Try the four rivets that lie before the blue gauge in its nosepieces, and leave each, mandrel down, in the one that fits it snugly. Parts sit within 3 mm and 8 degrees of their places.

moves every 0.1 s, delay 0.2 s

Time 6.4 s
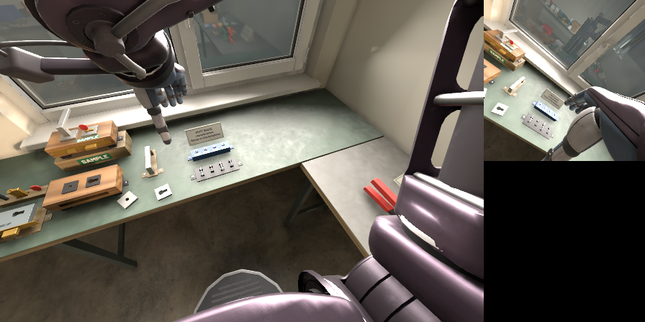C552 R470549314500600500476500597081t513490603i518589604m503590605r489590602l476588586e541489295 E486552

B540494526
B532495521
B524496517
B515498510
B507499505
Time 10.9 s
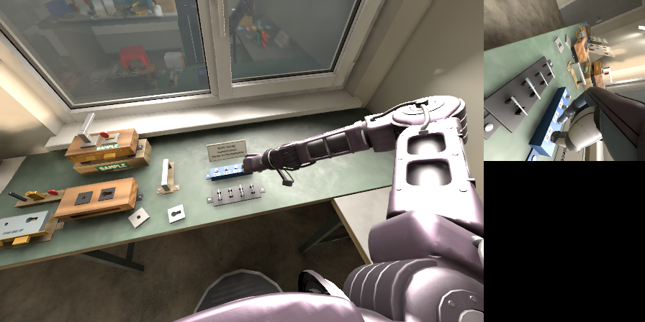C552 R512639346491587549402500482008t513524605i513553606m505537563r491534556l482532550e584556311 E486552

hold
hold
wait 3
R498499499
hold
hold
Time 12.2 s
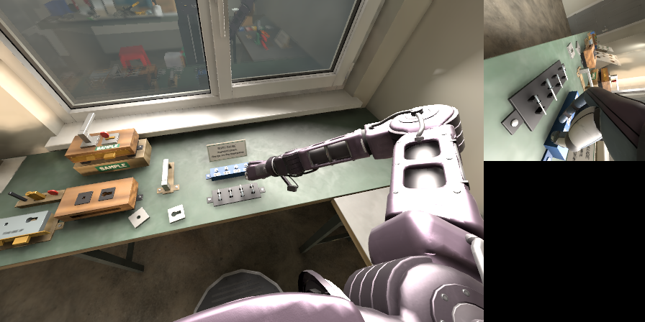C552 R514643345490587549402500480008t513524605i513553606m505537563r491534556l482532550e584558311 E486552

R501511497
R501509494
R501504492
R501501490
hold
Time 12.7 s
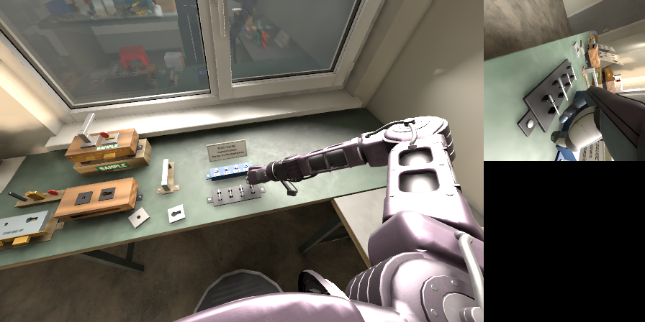C552 R514647343490587549402500480008t513524605i513553606m505537563r491534556l482532550e585563310 E486552

R500500495
R498498498
R495496498
R493494494i499500500
R493494488
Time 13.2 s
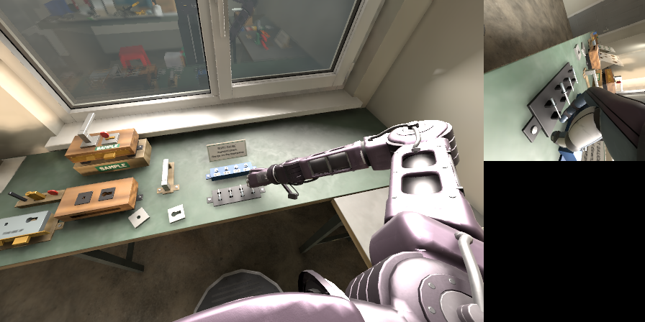C552 R514647341490587549402500480008t513524605i513554606m505537563r491534556l482532550e586563309 E486552

R496496483
R499500480
R502502479
R503504479
R502504486
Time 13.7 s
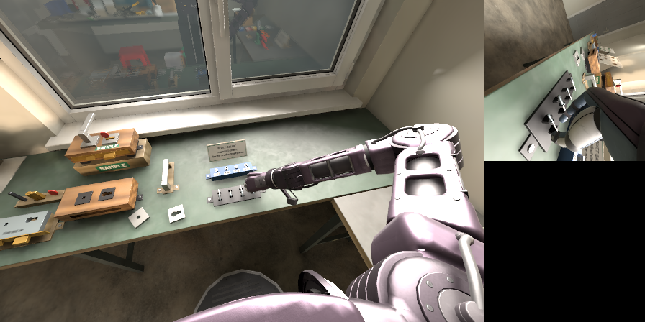C552 R513646334490587549402500480008t513525605i513554606m505537563r491534556l482532550e589565306 E486552

R500504493
hold
R499501500
hold
hold
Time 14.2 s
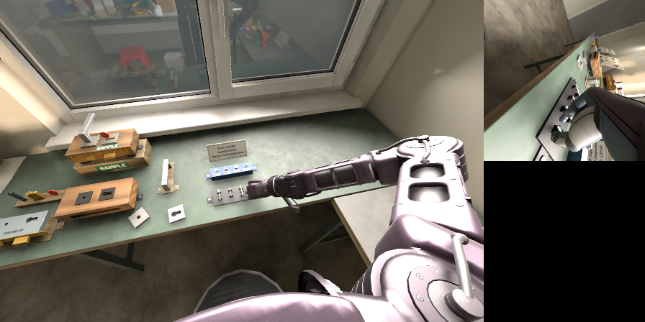C552 R513647331490587549402500480008t513525605i513554606m505537563r491534556l482532550e591568304 E486552

R499500499
hold
hold
R499500500
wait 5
R499500499
R500501499
hold
R500500499
hold
hold
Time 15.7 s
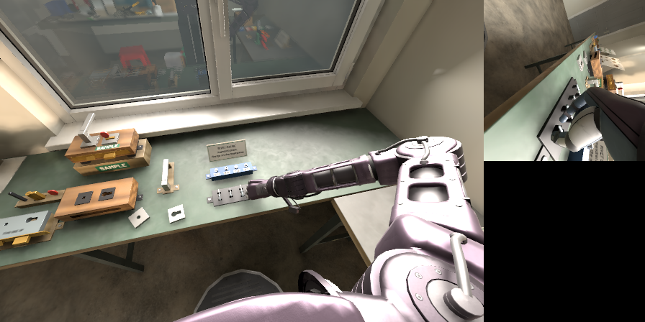C552 R513648330490587549402500480008t513525605i513554606m505537563r491534556l482532550e591569304 E486552

hold
Rt500506500i501494500
hold
Ri501494500
Rt500504499i501495499m500500499
Rt500505498i501494498m500500497r500500498l500500498
Rt500501500i500499500m500500499r501500500l500501500
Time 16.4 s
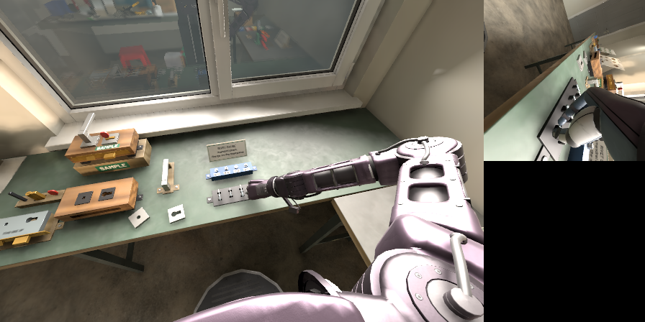C552 R513648330490587549402500480000t513531604i514547605m505537562r491534556l482533550e591569304 E486552

Ri499501500m500500501r501500500
Ri499500500r500500501l500500501
Rt500503499i501496499m500500499r499500499l500500499
Rt500502499i501497499r499500498l500500498
R499498499
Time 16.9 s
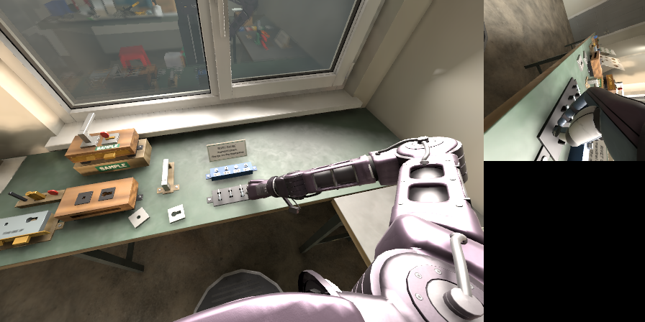C552 R513648330490587549402500480000t513532604i514546605m505537562r492534555l482533549e591568304 E486552

R499495499499500501500t500501500i500499500m500500499
R498490501494504503500t500502500i500498500
R497485503488508506500t500503499i500496499m500500499r500501499
R495483506484511507500m500500498l500500499
R492484508483511508500i500497499
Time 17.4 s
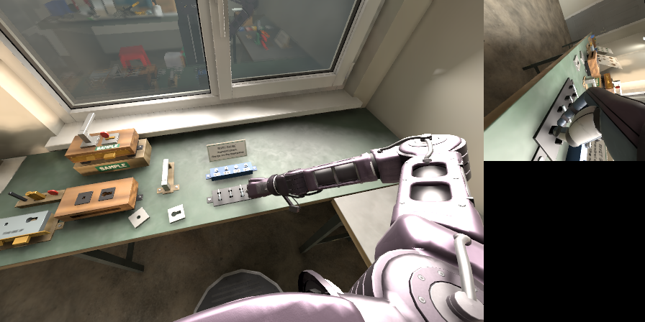C552 R513644331488591540401493487000t513532604i514545605m505537560r491534553l482533548e591565304 E486552

R489485509483511508500t500502500i500499500
R487486510483511508500t500501500m500500501l501500500
R486487511482511508500r500500501l501500501
R485488512482512508500m500500502
R483489512483512508500
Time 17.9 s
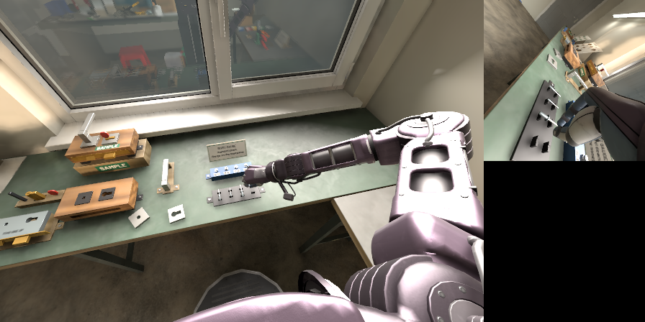C552 R508638335482597518402480507000t513531604i514546606m505537559r491534553l482533548e586556310 E486552

R481490512483511507500l500500501
R480491513483511508500t500501500i500499500m500500501r500500501
R480492514483511508500
R480493514483511508500e480498510
R480494514484511508500e482501508
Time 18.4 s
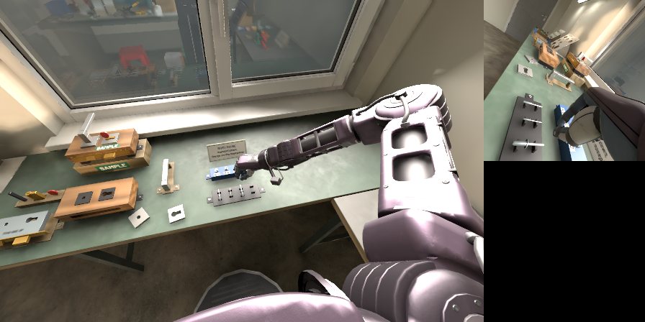C552 R498633341469595492410473534000t513531605i514546606m505537561r492534554l482533549e574550317 E486552

R480495514483512508500e484506507
R480497513483512508500e485509507
R480497513483511508500
R481498512483511508500
R482499512483511508500
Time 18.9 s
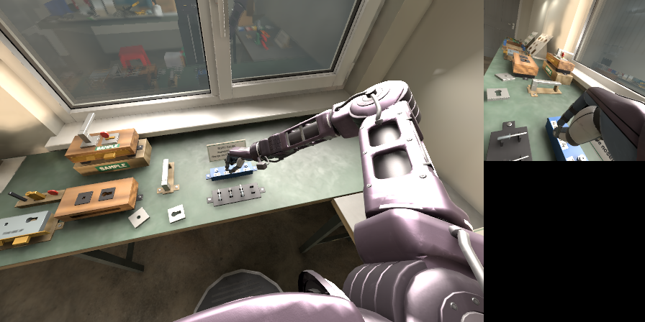C552 R488631347453584473422475558000t513531605i514546606m505537561r492534554l482533549e565552321 E486552

R484500511483512508500e494518501
R486501510483512507500e500524499
R488501510483512508500
R490502508483512508500
R491504506483511508500
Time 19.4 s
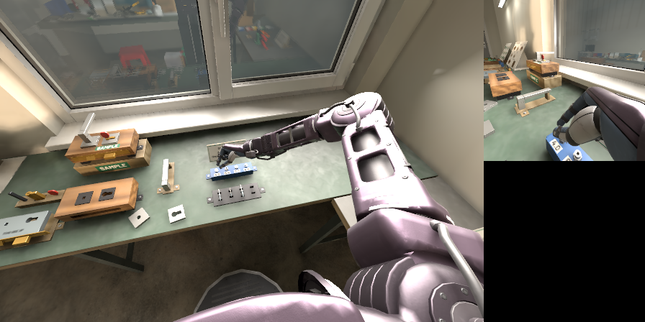C552 R481631352437567461438486577000t513531605i514546606m505537561r492534554l482533549e561560322 E486552

R493505505483511508500e499516497
R496505504484511507500e501517497
R499503502490508505500
R499501500
hold
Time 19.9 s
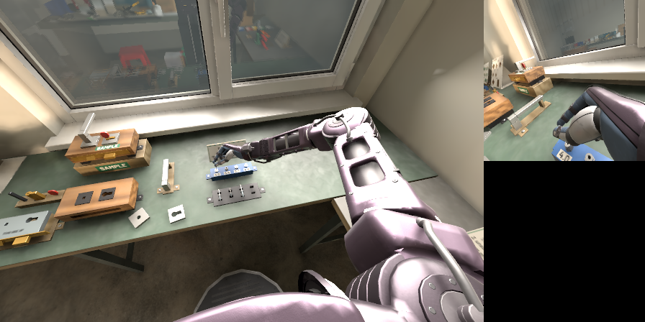C552 R478632355424550459452499588000t513531605i514546606m505537561r492534554l482533549e560567321 E486552

hold
hold
R500501498502500500500
R499503498504500500500
R499503499
R499502500
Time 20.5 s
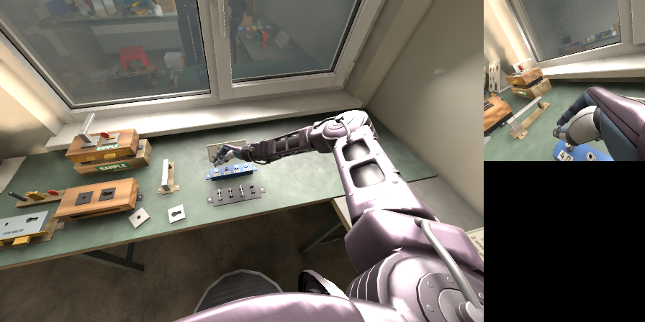C552 R478633354424551460452497588000t513531605i514546606m505537561r492534554l482533549e560568321 E486552

R499502500
R499503499
hold
hold
hold
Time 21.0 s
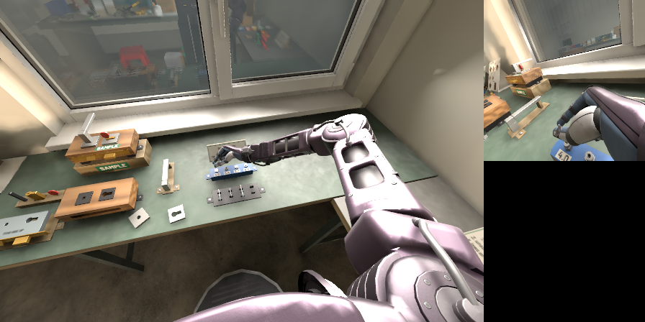C552 R478634355424551460452496588000t513531605i514546606m505537561r492534554l482533549e560570321 E486552

R499499499501500498500
hold
R499499499501500498500
R500500499500500499500
hold
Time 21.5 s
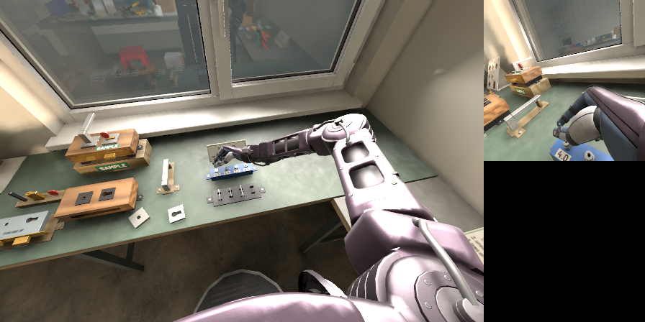C552 R478634355425553461452496588000t513531605i514545606m505537561r492534554l482533549e560569321 E486552

R499500499
R499501499
hold
hold
hold
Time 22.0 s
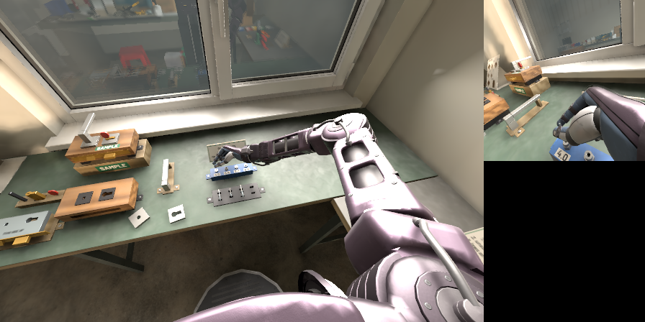C552 R478635355425553461452497588000t513531605i514545606m505537561r492534554l482533549e560569321 E486552

R498498498503500498500
R498497498505500496500
R498497498
R499498498502500498500i500501499
hold
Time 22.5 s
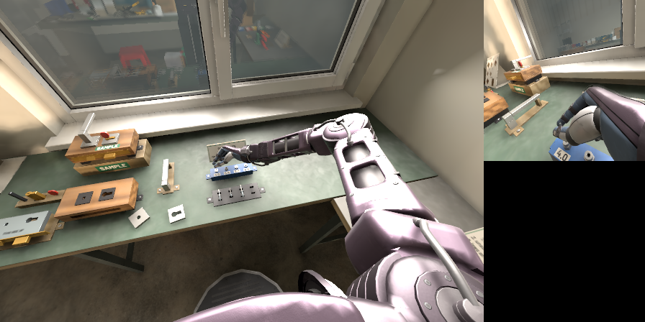C552 R478634355427557463452495587000t513532605i514545606m505537561r492534554l482533549e561568321 E486552

Rt500499500i500503500m500500501r500499501l500500501
hold
hold
Rt500493500i499507500
hold
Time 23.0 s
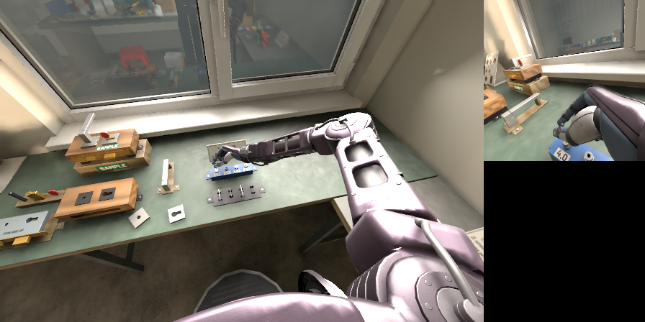C552 R478634354427558463452495587000t513531605i514547605m505537562r492533555l482533550e561568321 E486552

hold
hold
hold
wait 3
R501496500
R505491502
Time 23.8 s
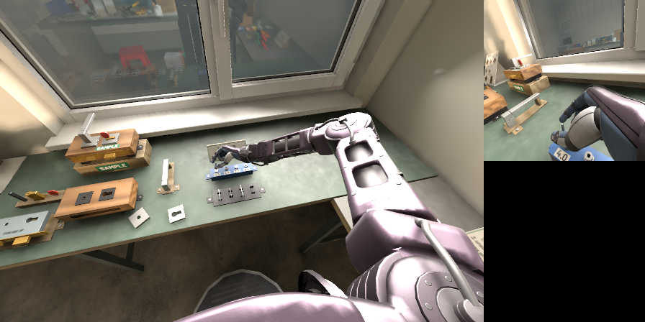C552 R478634354427558463452495587008t513525605i513554605m505537562r492533555l482533550e561568321 E486552

R507486502504498499500
R507485499509494496500
R507486496514490493500
R508488494516489492500
R508491492516488492500
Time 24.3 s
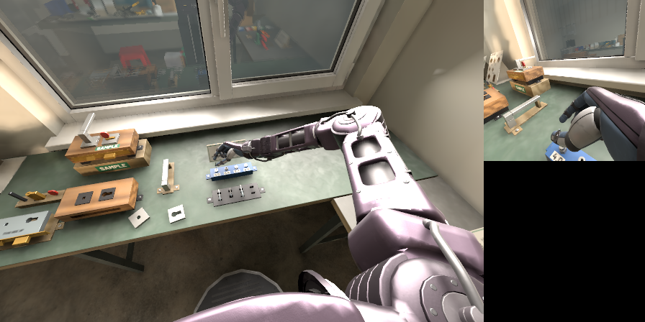C552 R481629355434567465444487582008t513525605i513554605m505537562r492533555l482533550e564562321 E486552

R509493491516488492500
R509496490516488492500
R509498489516489492500
R510501487516489492500
R511503487516489492500
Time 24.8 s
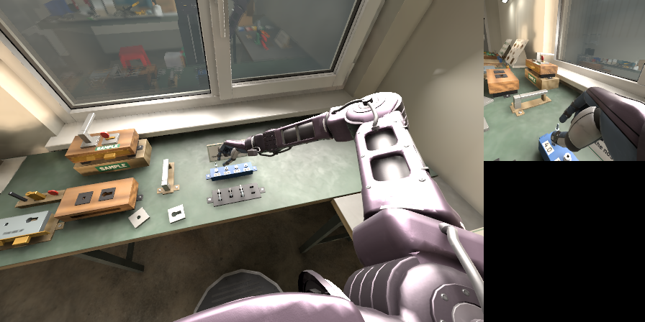C552 R486627351448581473429476566008t513525605i513554605m505537562r492533555l482533550e568556320 E486552

R510505486516489492500
R510506485516489492500
R510507485516488492500
R511508485516488492500e508496497
R510510485516489492500
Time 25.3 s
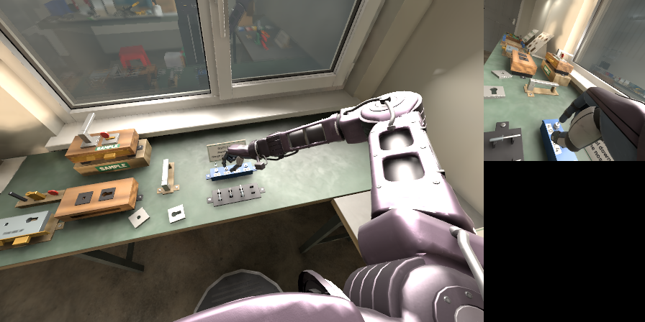C552 R492630345465593491414472542008t513525605i513554605m505537562r492533555l482533550e573555318 E486552

R510511484516489492500
R509511484516489492500
R509512485515489492500
R508512485515489492500
R508513486516488492500e511513492
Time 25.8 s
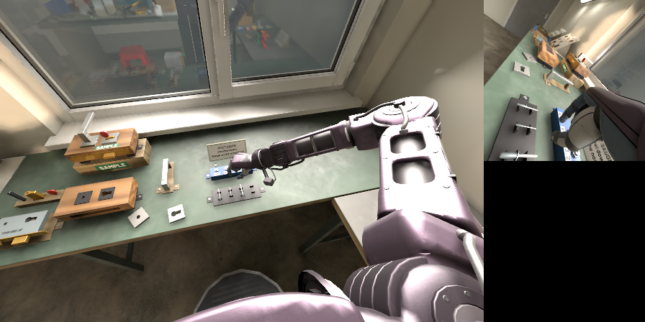C552 R498635339477597511405476518008t513525605i513554605m505537562r492533555l482533550e578557315 E486552

R507513486516488492500
R507513487516489491500
R505512488516489492500
R504511490516489492500
R503510491516489492500
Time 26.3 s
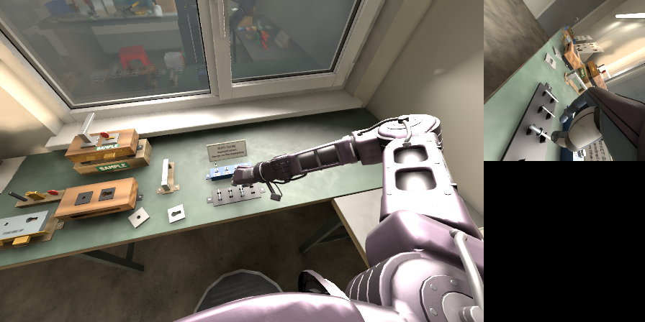C552 R501641334486594531401486496008t513525605i513554605m505537562r492533555l482533550e583564312 E486552

R502510492516489492500
R501510494513491494500
R501510495507495496500
R500509496
R500506498
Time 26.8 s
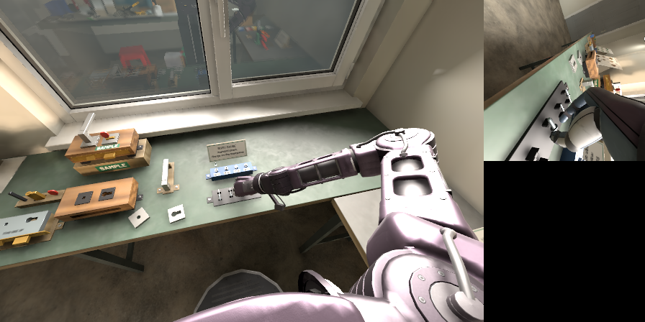C552 R503647331490587549402500479008t513525605i513554605m505537562r492533555l482533550e584570309 E486552

R499503499
hold
R499500499
hold
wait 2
R500499499
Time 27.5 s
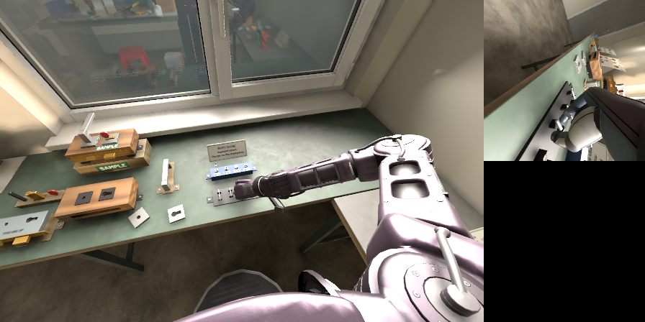C552 R503648331490587549402500480008t513525605i513554605m505537562r492533555l482533550e584572309 E486552

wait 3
Rt499506500i500495500
hold
Rt500506500
Rt500505500i500495500
Rt501505500i501495500
Rt501506500i501494500
Rt501503499i501496499
